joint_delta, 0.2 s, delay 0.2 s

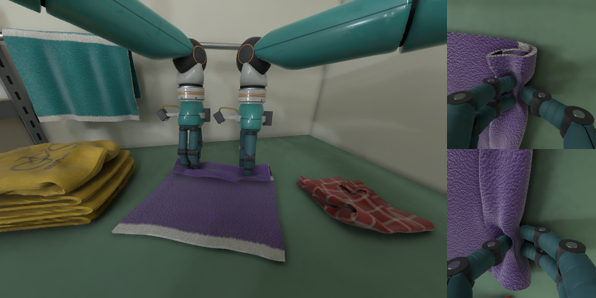R joints 89 29 -77 63 95 -87 57, 518 -59 883, -15 2 -99, 98 -10 -15, 7, tips 0 -19 146, 12 5 147, -12 6 147. L joints 99 28 -100 56 115 -78 -145, 539 73 886, -16 1 -99, 98 -13 -15, 4, tips 0 8 144, 12 -13 147, -12 -13 147. Torso joints 482. Base. Head 0 24. Camera 200 0 1072, 91 0 -41, 0 -100 0

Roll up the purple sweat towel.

R519563467675425568632493t500513496i500489496m500490495 L535584475697410629629496t500492497i500509497m500509497 T499
